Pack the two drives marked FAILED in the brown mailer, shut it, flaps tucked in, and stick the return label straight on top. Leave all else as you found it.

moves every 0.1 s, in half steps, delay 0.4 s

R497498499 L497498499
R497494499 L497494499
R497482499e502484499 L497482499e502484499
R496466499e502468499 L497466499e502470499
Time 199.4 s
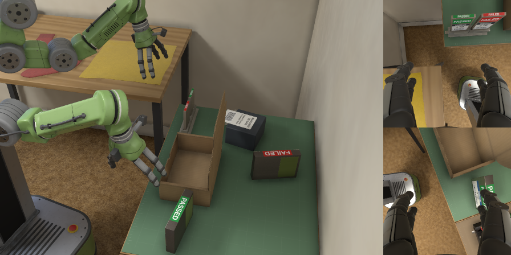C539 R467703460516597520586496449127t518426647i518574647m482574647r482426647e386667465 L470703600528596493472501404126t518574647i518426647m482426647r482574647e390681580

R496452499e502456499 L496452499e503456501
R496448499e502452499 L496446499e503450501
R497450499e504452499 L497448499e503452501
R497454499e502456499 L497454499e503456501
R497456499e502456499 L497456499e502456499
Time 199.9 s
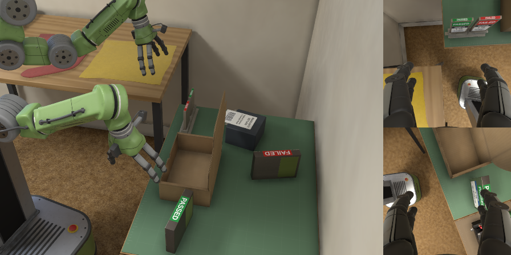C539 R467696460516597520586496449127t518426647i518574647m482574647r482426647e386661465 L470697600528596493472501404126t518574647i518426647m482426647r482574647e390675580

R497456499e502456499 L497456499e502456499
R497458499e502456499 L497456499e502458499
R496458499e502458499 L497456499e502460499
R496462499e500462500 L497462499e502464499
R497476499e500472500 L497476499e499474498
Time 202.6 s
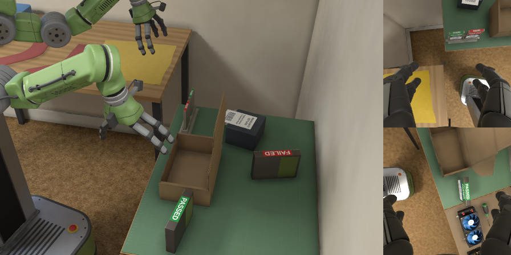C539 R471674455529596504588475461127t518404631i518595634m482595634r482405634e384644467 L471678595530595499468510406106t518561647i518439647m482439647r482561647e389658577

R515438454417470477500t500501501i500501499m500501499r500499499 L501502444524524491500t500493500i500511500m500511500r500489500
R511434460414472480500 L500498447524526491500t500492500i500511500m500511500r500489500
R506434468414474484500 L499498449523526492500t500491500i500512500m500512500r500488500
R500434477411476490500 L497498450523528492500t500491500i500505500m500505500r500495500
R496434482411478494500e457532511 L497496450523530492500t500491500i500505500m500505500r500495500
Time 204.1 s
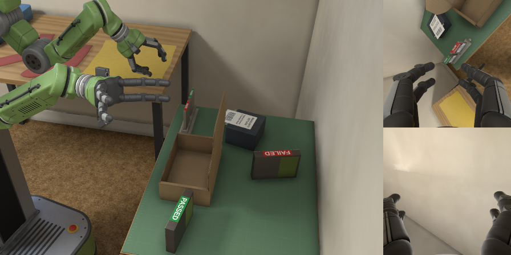C539 R477627438583476450555541572127t518408634i518592634m482593634r482408634e354672477 L473676555562576519428565475050t518534647i518467647m482467647r482533647e377675565

R475498547410494509500 L493484458519538500500
R473506548410494509500 L493484458517538500500
R472516546410492511500 L493484458517540500500
R468524546410492511500 L495482457517540500500
R468534546412490510500 L494482455517538500500
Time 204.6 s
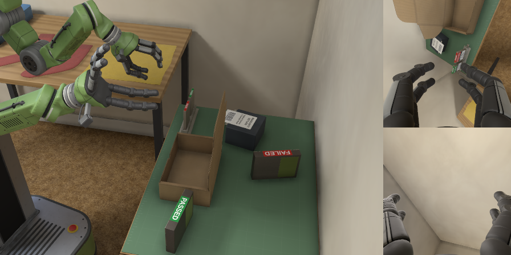C539 R471622450589456487546587520127t518408634i518592634m482593634r482408634e345675475 L472672543569572509427568512050t518533647i518467647m482467647r482533647e376676565

R465540545412488510500 L493482458517538500500
R464546541412488510500 L493482458518540502500
R462552535415486512500 L495482457518540504500
R458560532415484512500 L494482455518538504500
R455564529417482513500 L494484455518538504500
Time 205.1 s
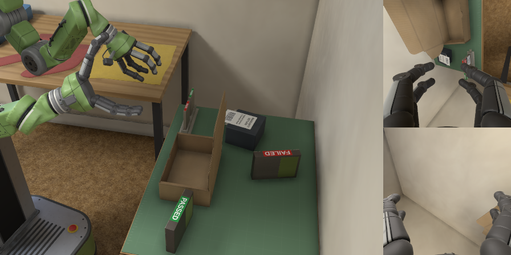C539 R463630464592470526539578451127t518408634i518592634m482593634r482408634e339676474 L471668531569572496438562548050t518533647i518467647m482467647r482533647e379675562

R451568524418480515500 L494482455518538504500
R448570521418478515500 L492482454518538504500
R444572516421476516500 L492484454517538507500
R440574511424472519500 L494486453517538507500
R438574505426470520500 L493486451517538507500
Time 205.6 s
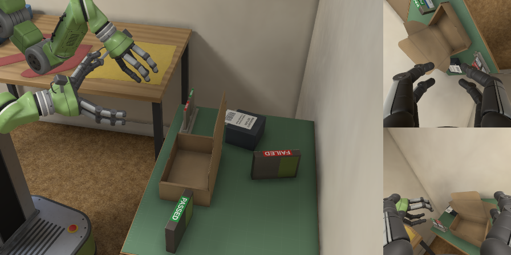C539 R452648473588509547543528414127t518408634i518592634m482593634r482408634e335675475 L470664518563576485458549577050t518533647i518467647m482467647r482533647e385670557

R435574502429468521500 L492486450517536507500
R431572497430466525500 L492488450516536509500
R426570495433462526500 L492488450516536509500
R423568492436458528500 L491490450516534509500e531470463
R419564489439456531500e493494505 L491492450514532510500e526468467
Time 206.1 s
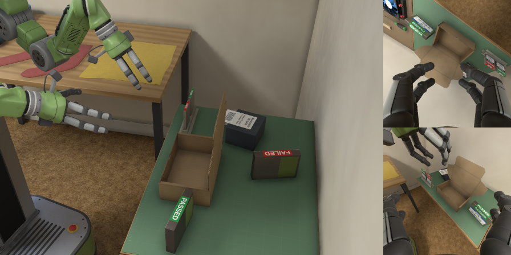C539 R436669475571555545564478426127t518408634i518592634m482593634r482408634e332674476 L468660505552583479486533593050t518533647i518467647m482467647r482533647e392663551

R420558484442456534500e501500502 L491496458512526509500e515464477
R424554483446456534500e503504501 L494496470506520506500e508470487
R431546485455460529500 L494496483503512503500
R445534490466468523500 L495498493503506501500
R462522495477478519500
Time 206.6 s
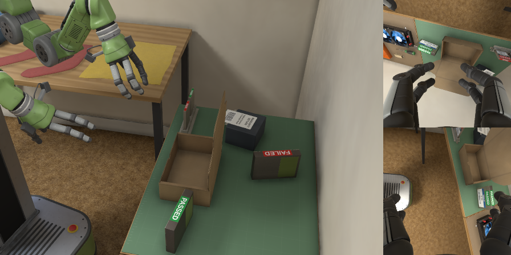C539 R415688471539589522591467474127t518407634i518592634m482593634r482407634e329673479 L466659492537590478512519597050t518533647i518467647m482467647r482533647e398653543

R478510497487488511500
R489504500
R496502501499498503500
hold
hold
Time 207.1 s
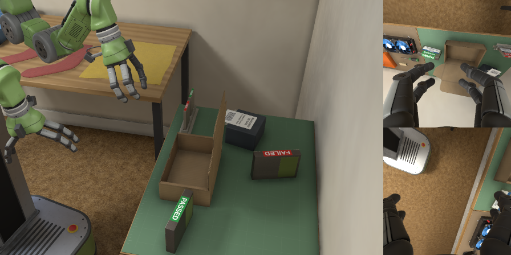C539 R402696467518598503598481506127t518408634i518592634m482593634r482407634e325673480 L465658489534591478518517597050t518533647i518467647m482467647r482533647e399651541

hold
hold
R497498503 L497496503
hold
Re480468503 L497498503
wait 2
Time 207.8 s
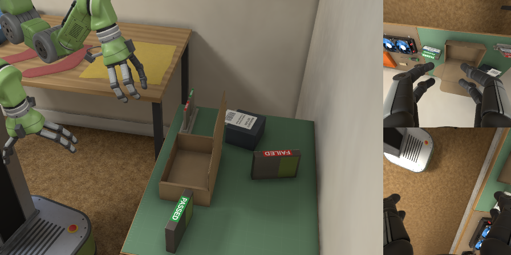C539 R401696467517598503598483507127t518408634i518592634m482593634r482407634e325673480 L465658489534591478518517597050t518533647i518467647m482467647r482533647e399651541

hold
B504501502
B511502505
B521503508
B530504511
R508502499 B538506515
B544507518
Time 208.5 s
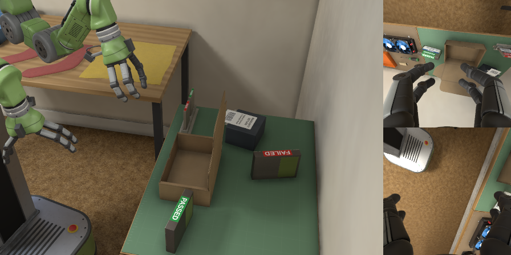C539 R402696468517598503598482507127t518407634i518593634m482593634r482407634e327673479 L466658490535591478517517597050t518533647i518467647m482467647r482533647e401651542

B549508520
B553509522
B555510523
B557510523
B557509523
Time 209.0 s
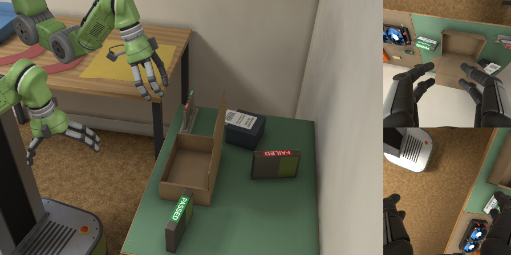C539 R424696467517598504598483512127t518408634i518593634m482593634r482407634e351673474 L486658492536591480512517598050t518533647i518467647m482467647r482533647e420651541

B554509523
B551508521
B547508519
B542507517
B534505514
